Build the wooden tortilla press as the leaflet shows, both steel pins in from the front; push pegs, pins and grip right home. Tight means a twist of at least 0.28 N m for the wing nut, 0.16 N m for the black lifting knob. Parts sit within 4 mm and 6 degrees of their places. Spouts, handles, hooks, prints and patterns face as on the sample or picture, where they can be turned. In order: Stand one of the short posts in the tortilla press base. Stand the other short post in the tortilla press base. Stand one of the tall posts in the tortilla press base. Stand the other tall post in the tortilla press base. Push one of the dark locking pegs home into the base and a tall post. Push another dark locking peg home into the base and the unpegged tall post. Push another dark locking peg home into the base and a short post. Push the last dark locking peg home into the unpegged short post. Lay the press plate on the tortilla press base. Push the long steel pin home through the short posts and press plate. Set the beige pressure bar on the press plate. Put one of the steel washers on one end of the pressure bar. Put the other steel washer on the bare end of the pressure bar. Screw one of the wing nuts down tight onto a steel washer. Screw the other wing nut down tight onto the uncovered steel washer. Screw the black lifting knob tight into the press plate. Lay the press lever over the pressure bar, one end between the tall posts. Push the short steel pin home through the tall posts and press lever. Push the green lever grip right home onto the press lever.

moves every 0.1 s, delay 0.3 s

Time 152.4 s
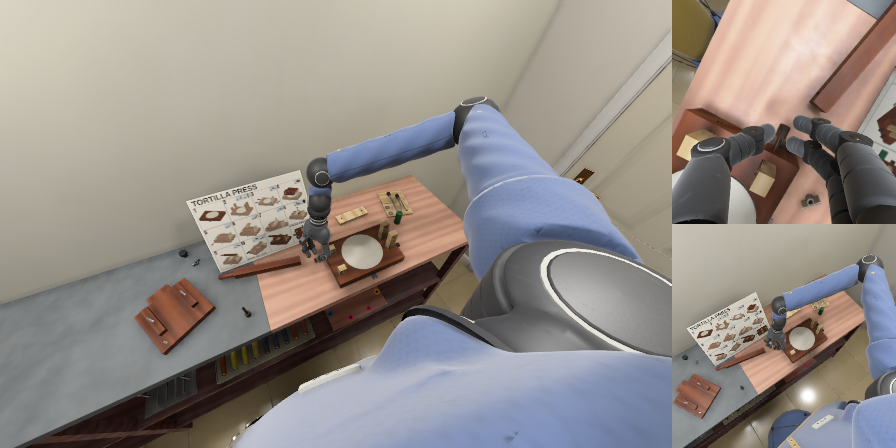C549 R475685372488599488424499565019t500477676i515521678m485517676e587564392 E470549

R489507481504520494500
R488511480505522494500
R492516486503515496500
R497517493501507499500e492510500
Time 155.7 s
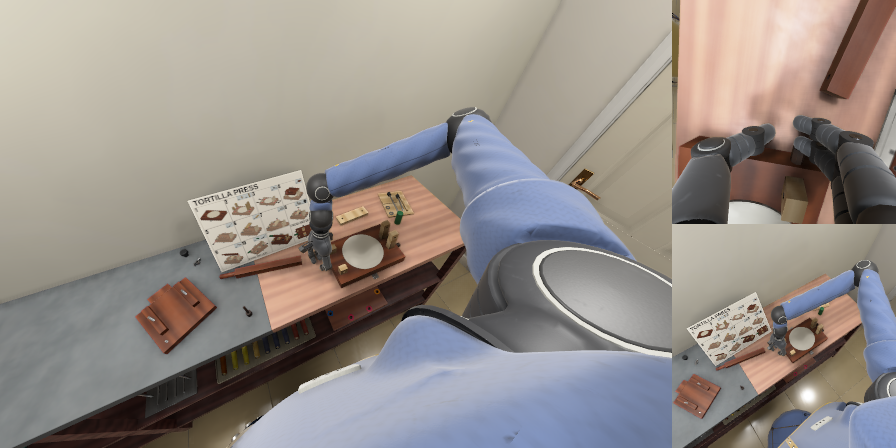C549 R480695369492600496447499585023t500477676i515521678m485525679e586571393 E470549

R497497498500501499500m500488496e493497503
R493487500500501499500
R491478504
R491477505
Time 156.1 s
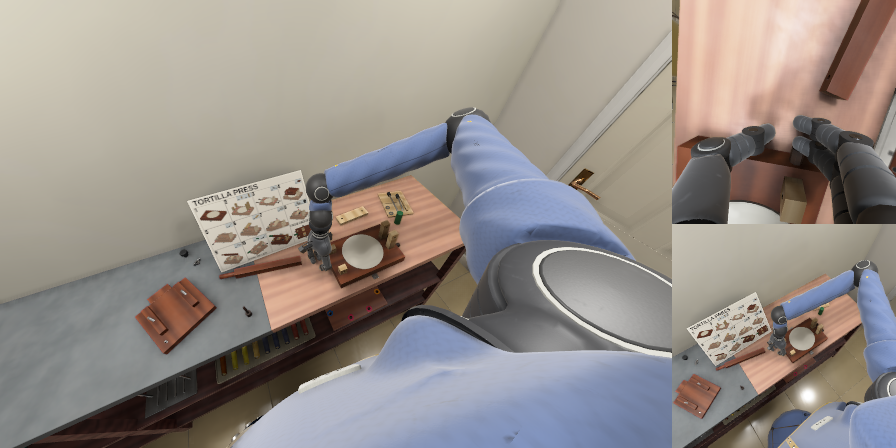C549 R479695369492600496446499584022t500477676i515521678m485522678e585571393 E470549

R493483503500501500500m500504501
R496491501m500508502
Rm500508502
R500499499m500505502
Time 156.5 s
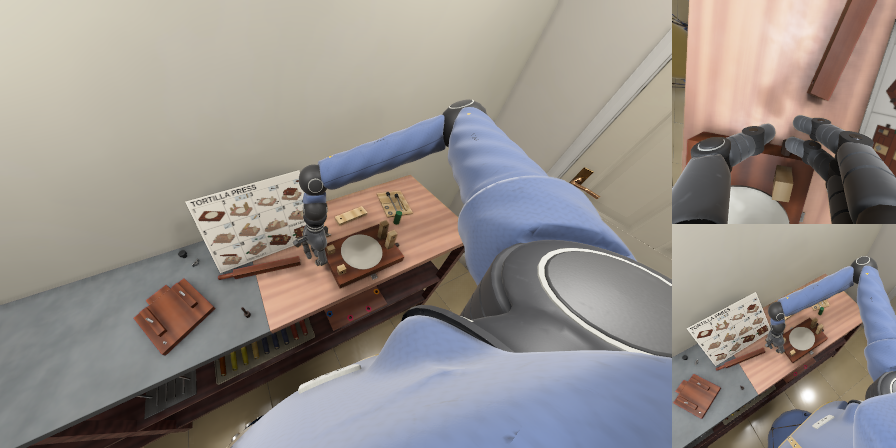C549 R475687371493600496447499585017t500477676i515521678m485513675e581567394 E470549

hold
hold
hold
hold
R500499498
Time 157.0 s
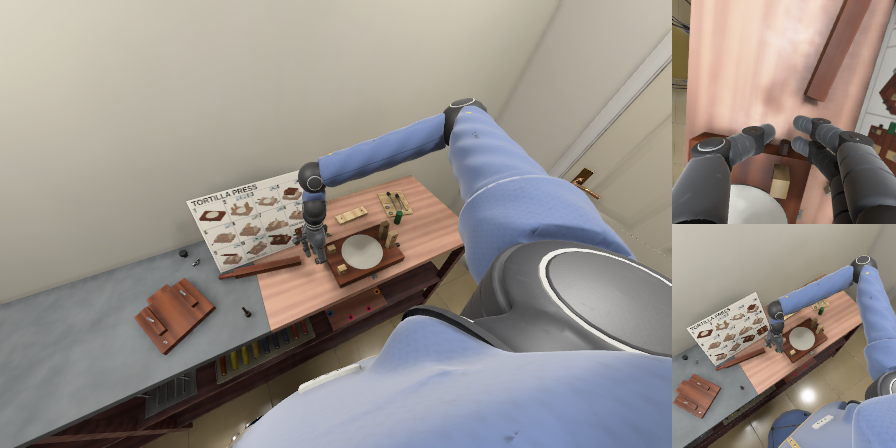C549 R475686371493600496447500585022t500477676i515521678m485522678e581566394 E470549

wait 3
R490498493498496498500t500502500i500499500m500498500
R479497486494491497500t500511496i500492497m500491497e470500507
R468496479491488496500t500502499i500498499m500497499e455499509
R462496474489485495500t500511496i500491497m500491497e444499509
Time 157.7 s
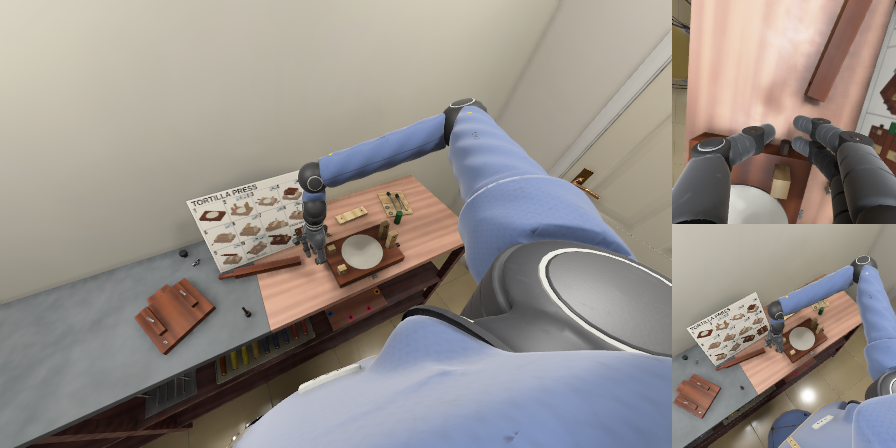C549 R475686371493600496447500585022t500477676i515521678m485522678e581566394 E470549

R459496471487483495500t500497503i500502502m500502502e434489508
R458496471486483496500t500503500i500497500m500497500e434488505
R457495471485483497500t500494503i500504502m500504502e435489501
R459496471485483498500e433489498
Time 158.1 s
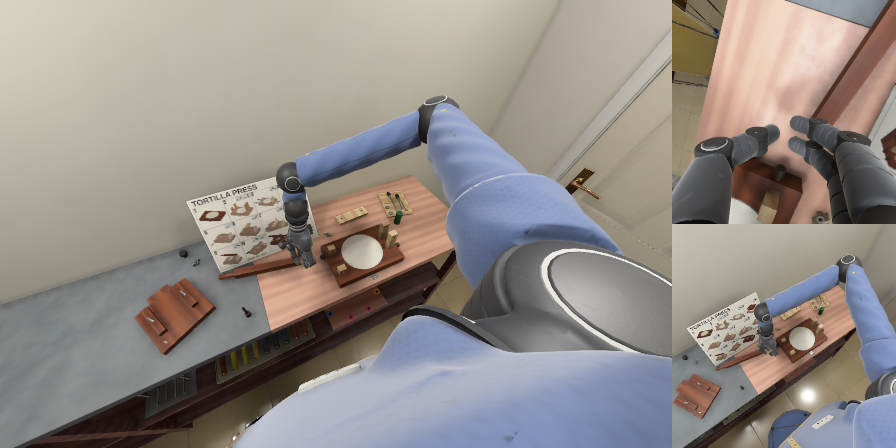C549 R462685363500598483433513573009t500484674i515516676m485516676e561565398 E470549

R458495473485484499500e436496494
R458496471484485500500e441506490
R457496471483485501500
R458497471483486501500e440510483
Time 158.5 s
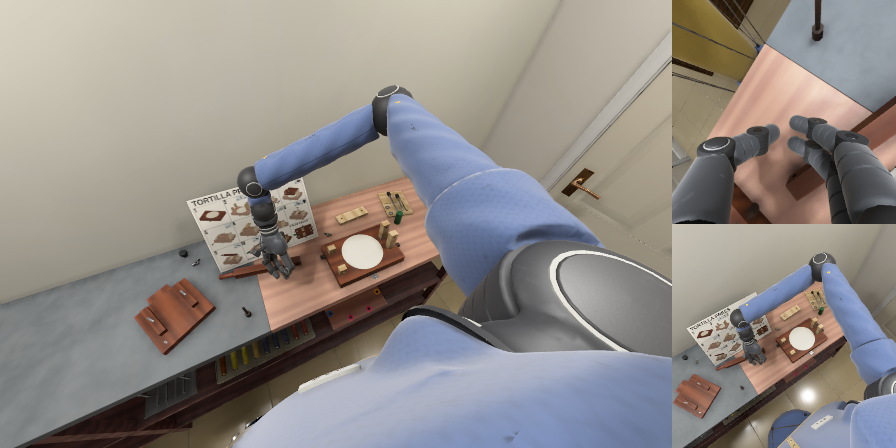C549 R444683350512592463418530548012t500482676i515517677m485517678e530559399 E470549

R463499473485488501500e442500481
R467498476487489502500e446494480
R478500481490493502500e464501485
R488503485494496501500
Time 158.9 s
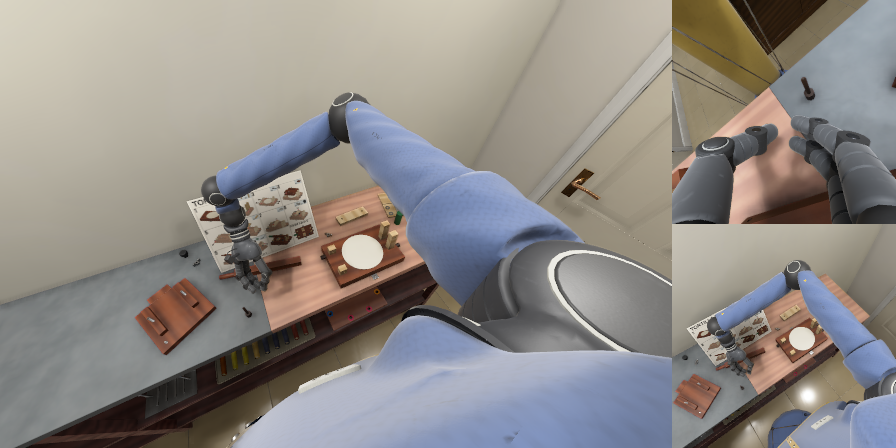C549 R426682337523580445410539518015t500481677i515518678m485518678e503562394 E470549

R495502492497498501500
R499500497
hold
hold
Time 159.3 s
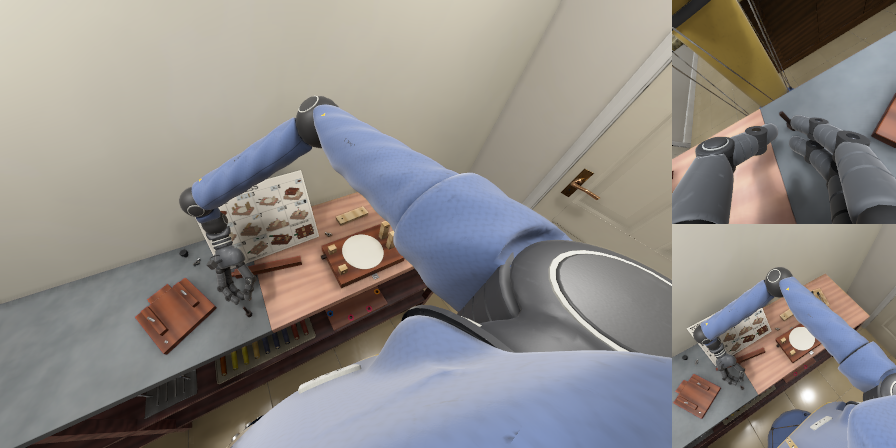C549 R416683329529571436407538501015t500481677i515518678m485518678e487562387 E470549

R504504492
R508509486
R508511485
R505509488500500501500
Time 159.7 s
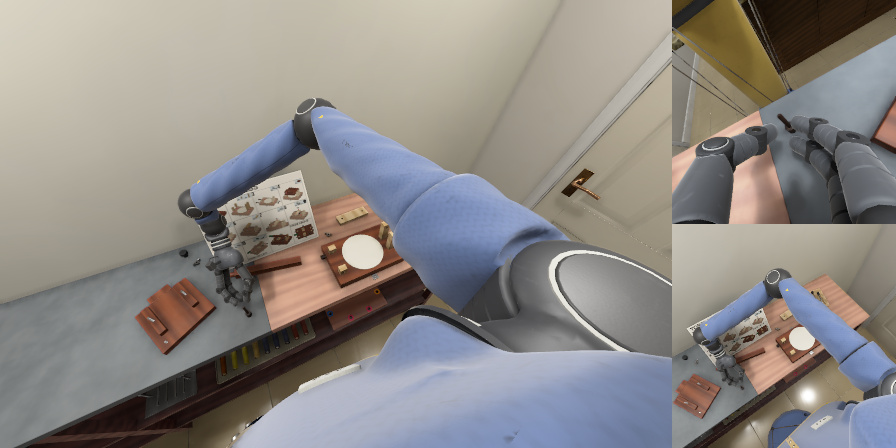C549 R415683328529571435407537500015t500481677i515518678m485518678e486562387 E470549

R503505492
hold
R499499499
Rt500505500i500496500m500496500
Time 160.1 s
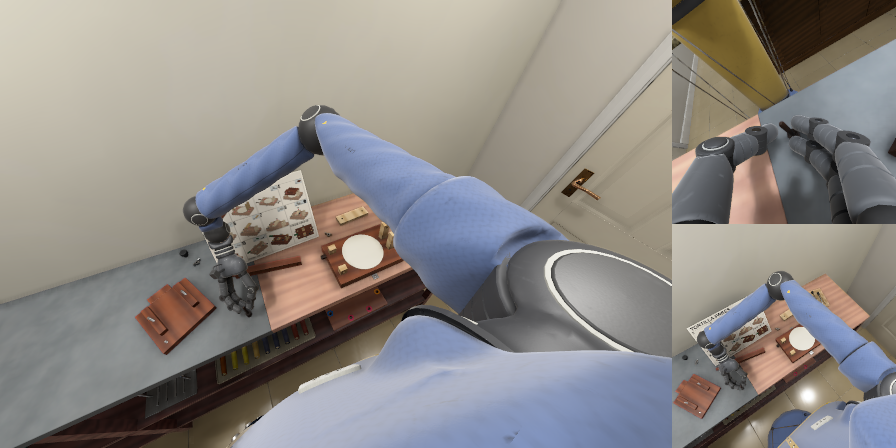C549 R418687323528571435407537500015t500481677i515518678m485518678e489567388 E470549

Rm500495500
Rt500505500i500495500m500495500
Rt500505500i500495500m500495500
Rt500505500i500495500m500495500
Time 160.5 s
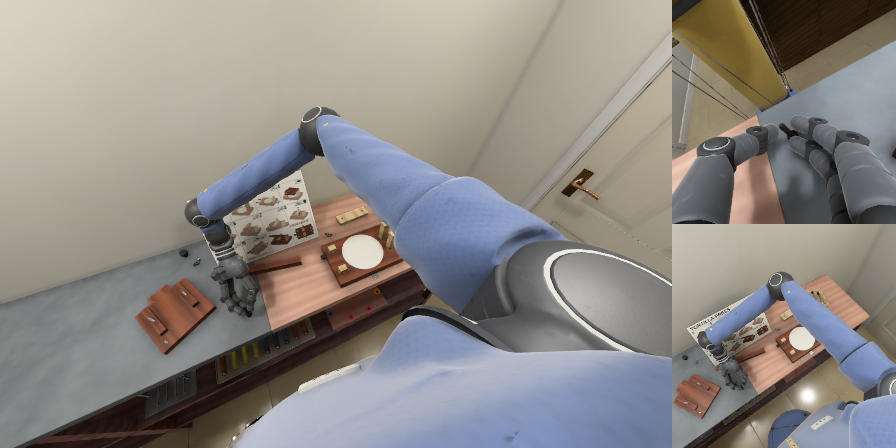C549 R418688322528571435407537500011t500483677i515516678m485516678e489568388 E470549

Rt500505500i500495500m500495500
Rt500501499i500499499m500499499
Rt500504498i500497499m500498499
Rt500506496i500495497m500497498
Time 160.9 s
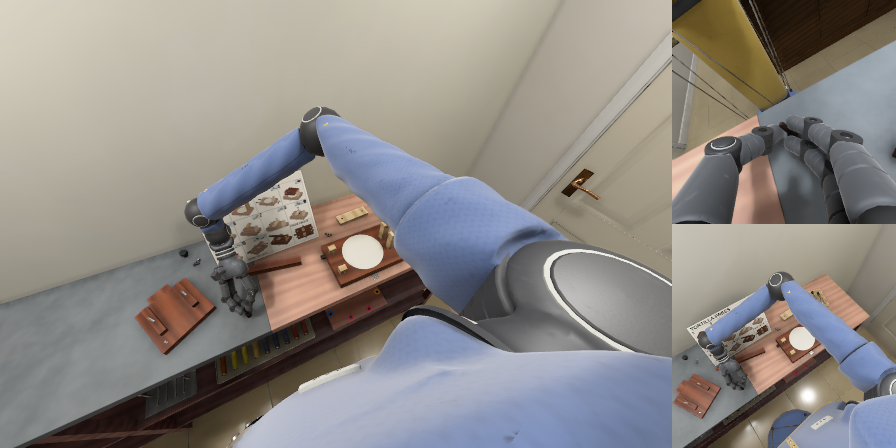C549 R418688322528571435407537500000t500488677i515512678m485510678e489568388 E470549

Rt500507497i500494497m500496498
Ri500493497
hold
hold
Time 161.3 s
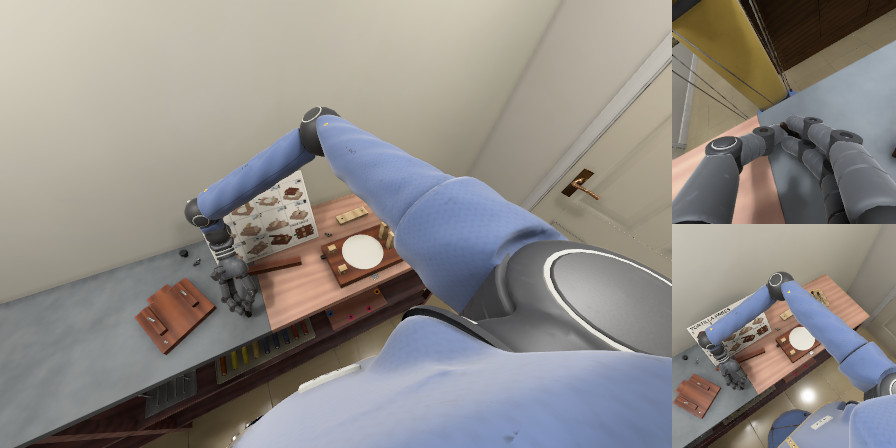C549 R418688322528571435407537500000t500490676i515512678m485507677e489568388 E470549

R502489500500500501500
R506480502499498503500
R518481509497493509500
R530486517495487516500e536479515
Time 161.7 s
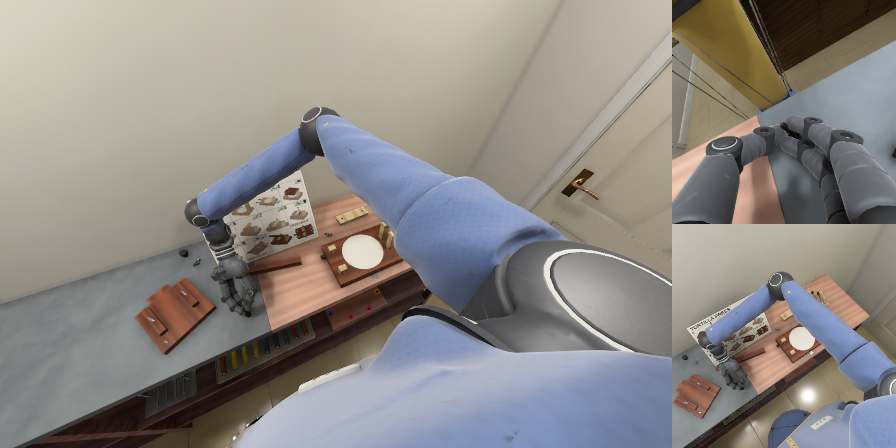C549 R418687322528571435407537500000t500491676i515512678m485506676e489568388 E470549

R539489523494484522500e547475519
R543491525494482524500
R544492525495481524500
R542493525496481524500
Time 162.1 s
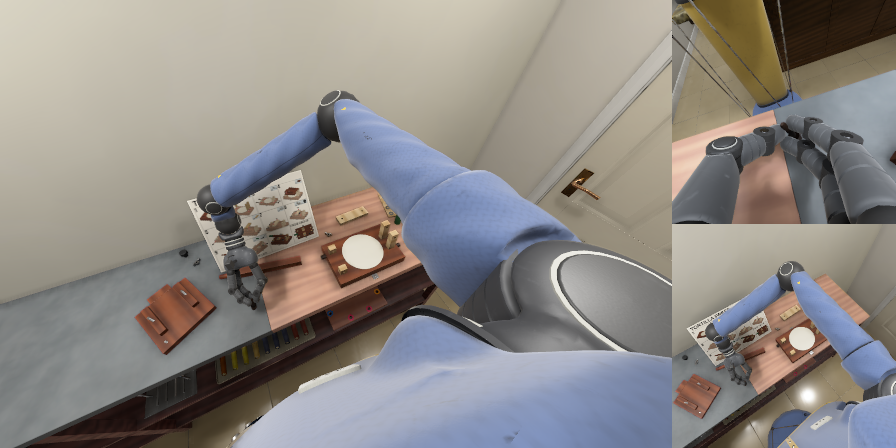C549 R428680328524573435403518485000t500491676i515512678m485506676e500560393 E470549

R542494525496481524500e553480508
R542495525497480524500e551479506
R542496524498480524500e551481503
R543497525498480524500e557493501
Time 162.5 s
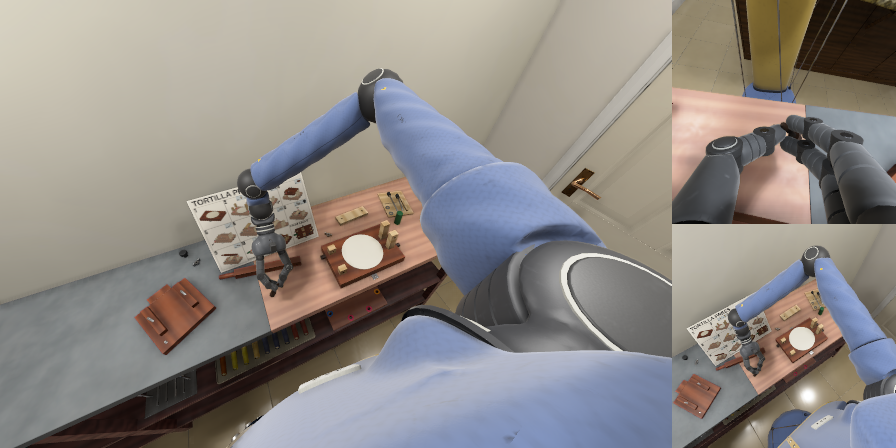C549 R447677340514576436412480457000t500491676i515512678m485506676e525551399 E470549

R543498525499480523500e559502499
R543500525500480523500e558505496
R542500525500480524500e557504493
R543500525501479524500e557507490
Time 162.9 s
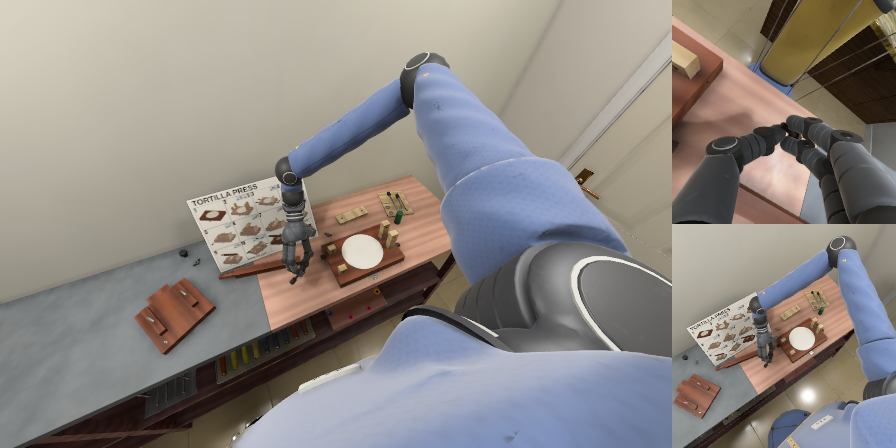C549 R466676352504577437442450435000t500491676i515512678m485506676e550543400 E470549

R542501525502479524500e554508488
R542503525503479524500e552511486
R543505525503480524500e549510485
R543507525504480523500e541505485
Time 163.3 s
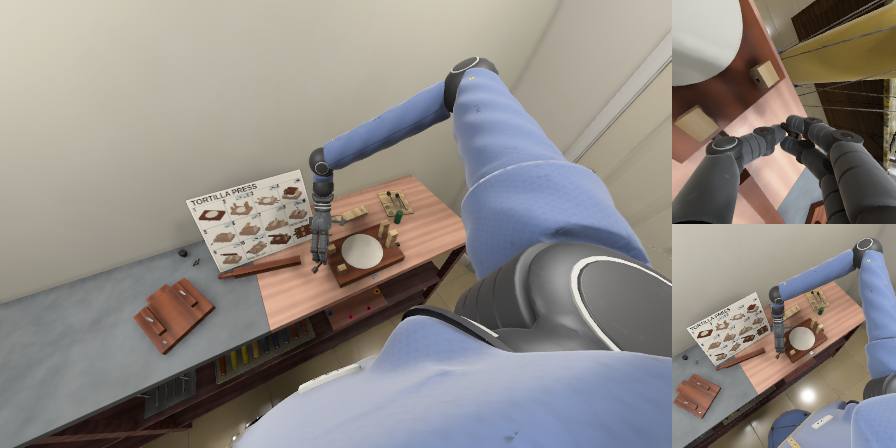C549 R485676363494578438486438423000t500491676i515512678m485506676e577544396 E470549

R540507523505480522500i500492497e538511485
R537507522505482521500e533508486
R530507517504486517500
R522504513504489513500
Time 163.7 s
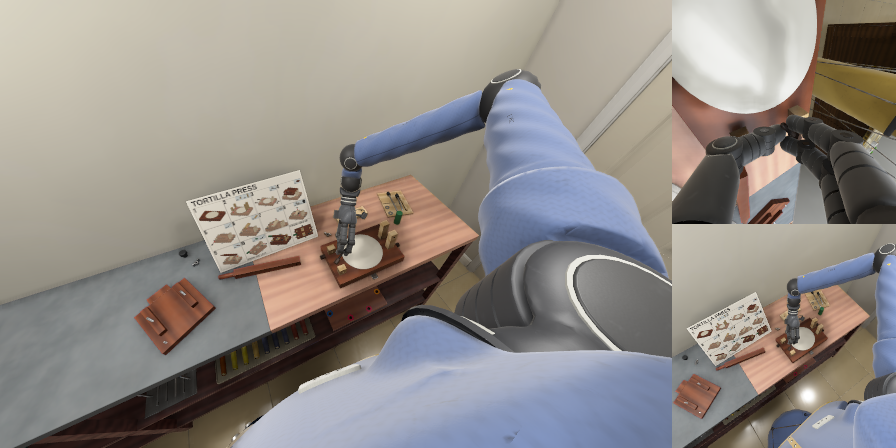C549 R504680375485578439532446422000t500491676i515512678m485506676e598549389 E470549

R515504509503492509500
R511504506502494506500e505507498
R507507503502496503500e503512498
R504509501501498502500e501513499
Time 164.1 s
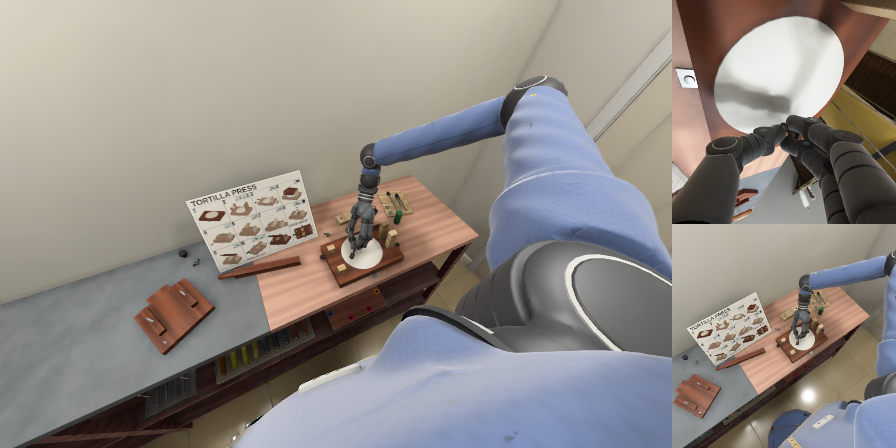C549 R516683383478577440559462429000t500491676i515512678m485506676e610551383 E470549

R502505499e499507500
hold
R499499499
hold
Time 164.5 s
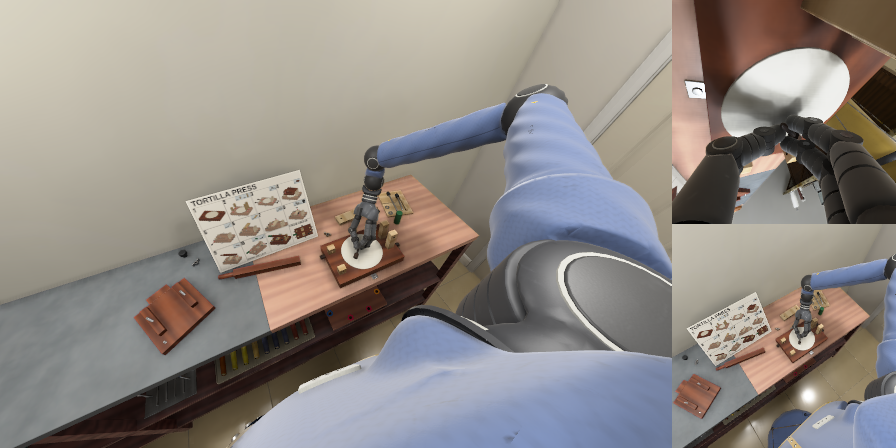C549 R519686385477577440565466432000t500491676i515512678m485506676e612554381 E470549

Rt500503499i500493498
Rt500501500i500498499m500499500
Rt500499500i500501500m500501500
Rt500498500i500502500m500503500
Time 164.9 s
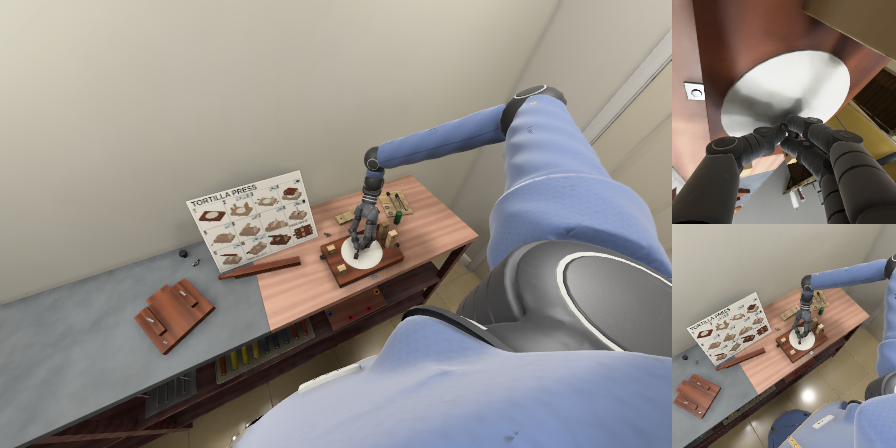C549 R519687385477577440564466432000t500491676i515512678m485506676e612555382 E470549

Rt500497500i500503500m500504500
Rt500495500i500504500m500505500
Rt500492500i500505500m500507501
Rt500491501i500502500m500506502
